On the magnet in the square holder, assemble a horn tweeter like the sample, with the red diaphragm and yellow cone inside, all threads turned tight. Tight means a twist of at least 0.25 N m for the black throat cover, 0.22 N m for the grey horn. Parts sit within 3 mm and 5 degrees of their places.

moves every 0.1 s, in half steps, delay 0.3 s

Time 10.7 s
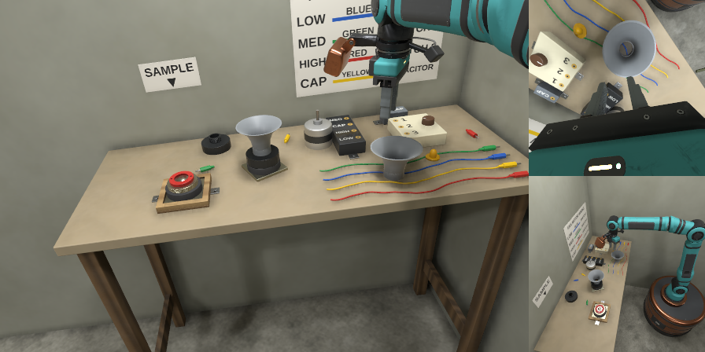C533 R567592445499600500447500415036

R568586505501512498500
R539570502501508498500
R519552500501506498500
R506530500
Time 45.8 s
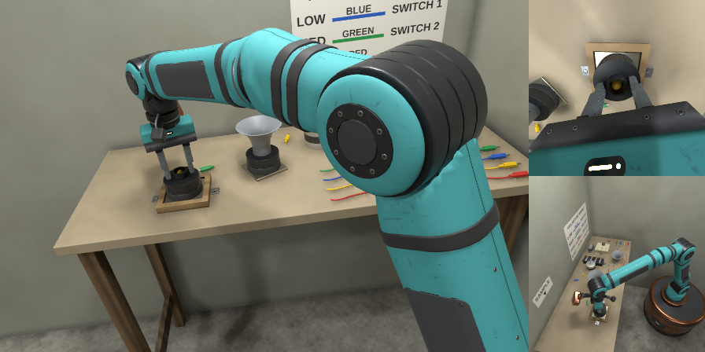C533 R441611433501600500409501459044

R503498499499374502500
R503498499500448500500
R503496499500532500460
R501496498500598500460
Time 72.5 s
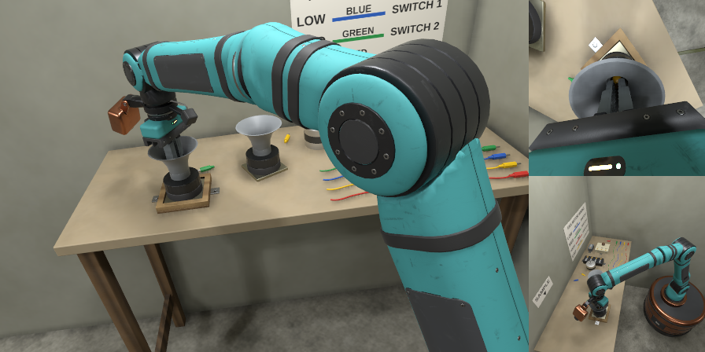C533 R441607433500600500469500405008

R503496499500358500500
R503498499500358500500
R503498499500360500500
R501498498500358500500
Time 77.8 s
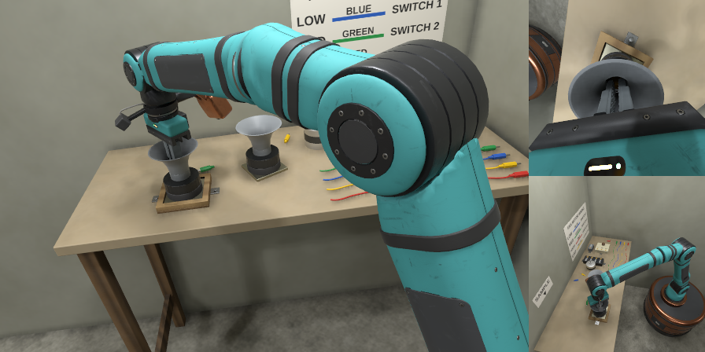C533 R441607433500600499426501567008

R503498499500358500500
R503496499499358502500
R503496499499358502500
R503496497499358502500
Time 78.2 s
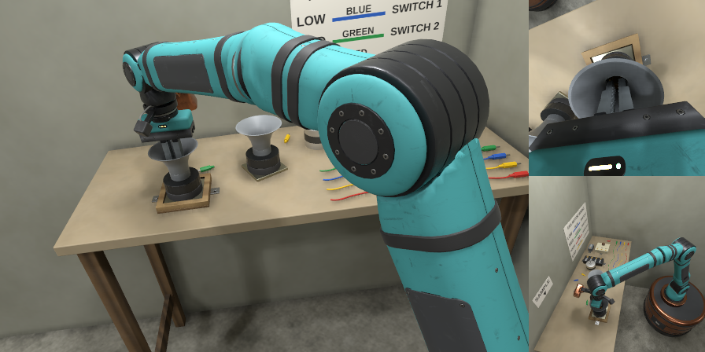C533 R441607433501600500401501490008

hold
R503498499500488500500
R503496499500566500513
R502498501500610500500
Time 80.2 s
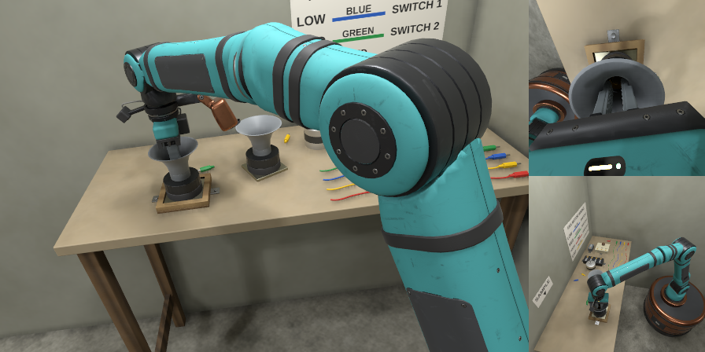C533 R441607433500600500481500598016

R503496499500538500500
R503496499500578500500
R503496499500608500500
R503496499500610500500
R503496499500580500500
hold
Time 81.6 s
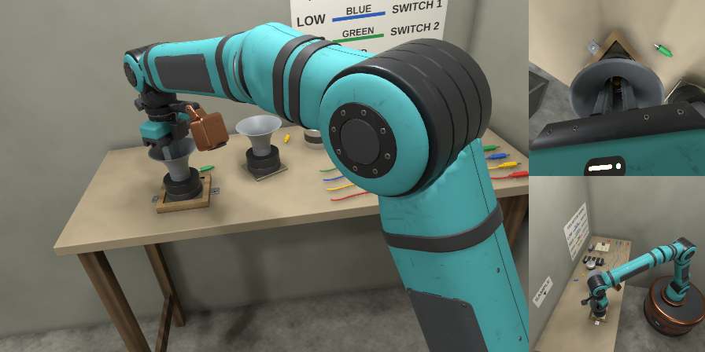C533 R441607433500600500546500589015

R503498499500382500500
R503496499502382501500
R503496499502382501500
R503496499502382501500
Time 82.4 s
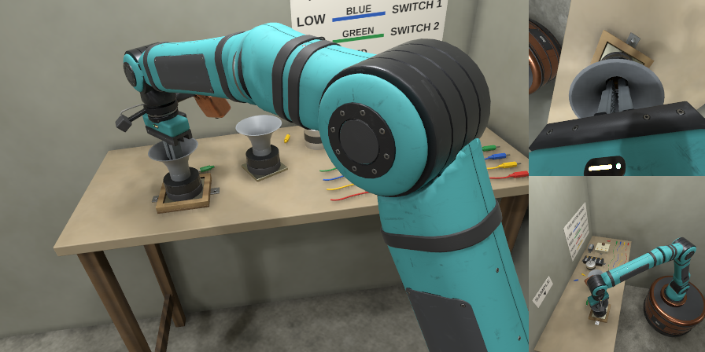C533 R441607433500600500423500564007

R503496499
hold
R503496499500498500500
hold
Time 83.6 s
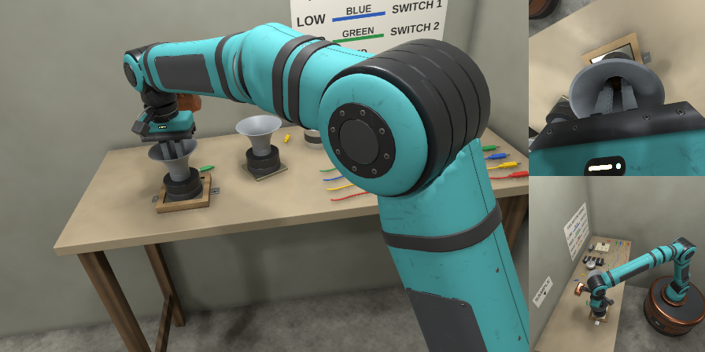C533 R441607433500600500401500514017

hold
hold
hold
R503498499500502500492
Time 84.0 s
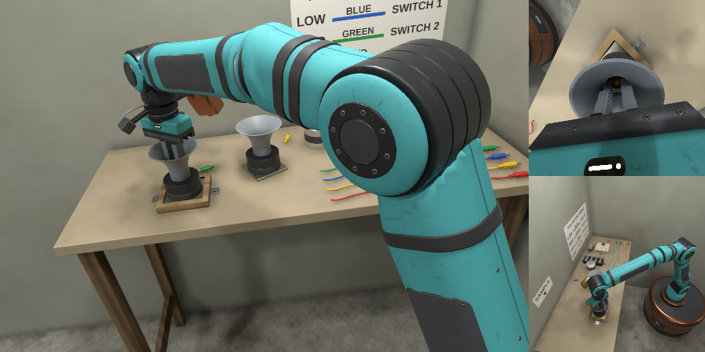C533 R441607433500600500416500555017

hold
hold
hold
hold
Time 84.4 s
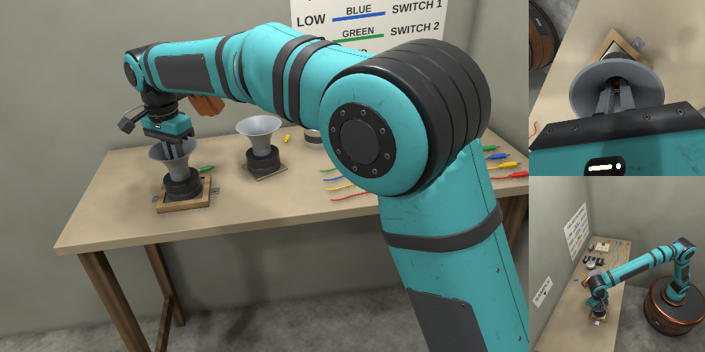C533 R441607433500600500417500556008

hold
R503490499
R503478499
R503454499
R503428499
R506402494
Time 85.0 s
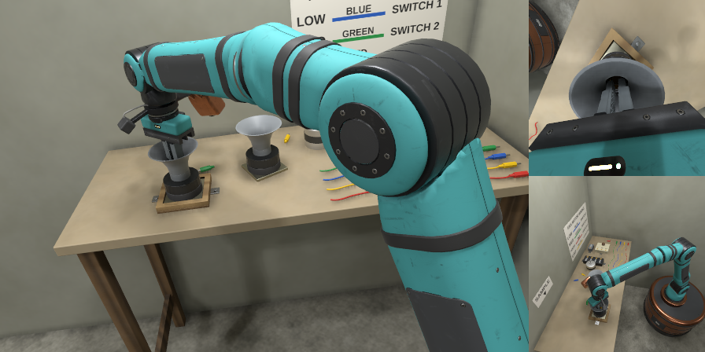C533 R441606433500600500417500556008

R513386485
R531390464
R550406443500500500540
R564436426500500500540
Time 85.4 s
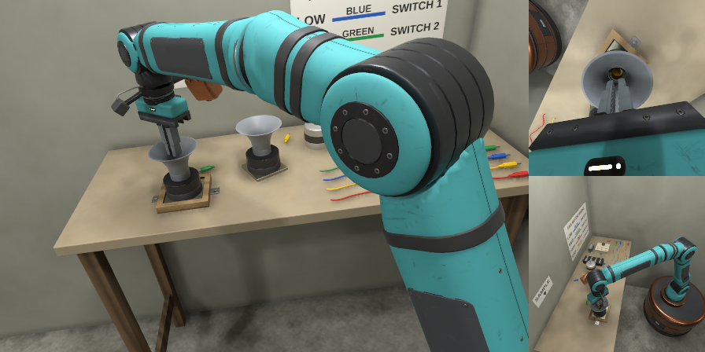C533 R442595432500600500417500557008

R570462422500500500540
R560484431500500500540
R550494445500500500525
R533498462
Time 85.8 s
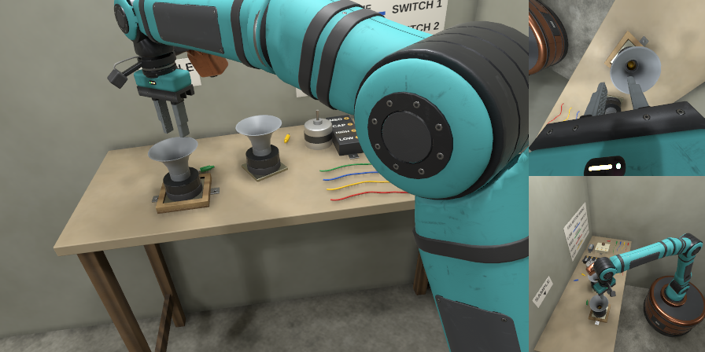C533 R449580423500600500418500557047

R520496477
hold
hold
hold
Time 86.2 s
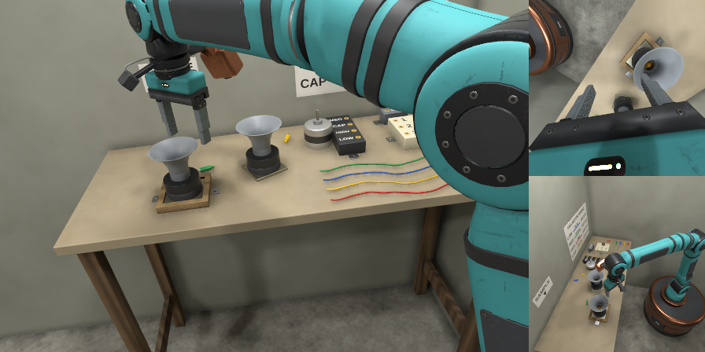C533 R457580414500600500418500557081

R503498499
hold
hold
hold
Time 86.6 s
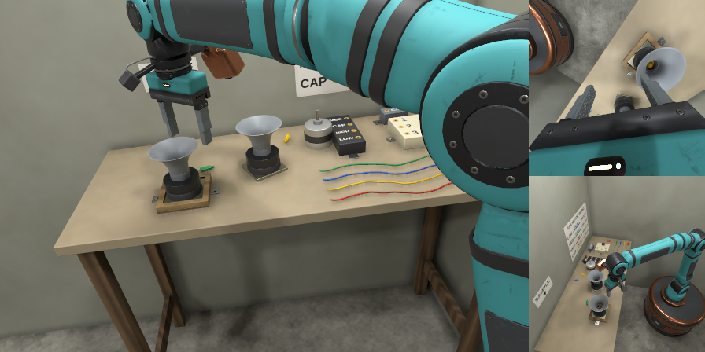C533 R457579414500600500418500557081

hold
hold
hold
hold
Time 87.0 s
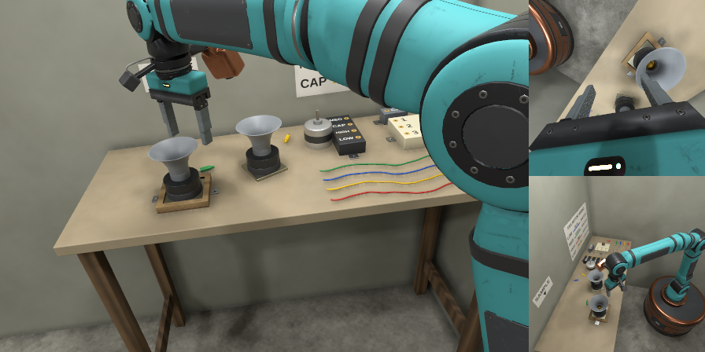C533 R457579414500600500418500557081

done
